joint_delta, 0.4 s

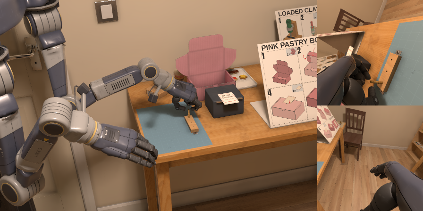R joints 46 12 -20 130 38 -100 11, 410 -220 203, 12 43 -89, 99 -12 8, 96, tips 15 -12 123, 21 106 124, 4 106 125, -13 107 122, -28 104 102. L joints -50 26 66 94 -20 -59 -37, 546 246 43, 10 35 -93, -98 17 -5, 8, tips 18 -31 107, 18 -63 108, 6 -43 75, -10 -40 66, -22 -39 59. Torso joints 603. Base. Camera 586 -1042 828, -10 86 -51, 99 7 -7

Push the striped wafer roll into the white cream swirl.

L497491502490505514506499t500500500m500500500r500500500l501500500 B500500500
